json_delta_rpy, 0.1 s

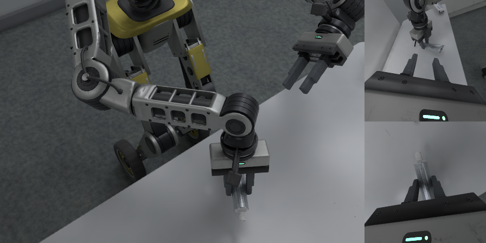R 584 -195 76, 20 -3 -98, -57 -82 -9, 32. L 520 7 215, 22 -87 -45, -85 6 -53, 40. Camera 808 -508 785, -49 36 -79, 59 80 0

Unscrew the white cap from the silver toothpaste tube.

{"right": {"position": {"x": -2.4, "y": 2.4, "z": 2.8}, "rotation": {"roll": 0.8, "pitch": -0.5, "yaw": 3.9}, "grip": 0.26}, "left": {"position": {"x": 0.7, "y": -2.2, "z": -1.1}, "rotation": {"roll": 0.7, "pitch": -0.9, "yaw": -1.1}}}
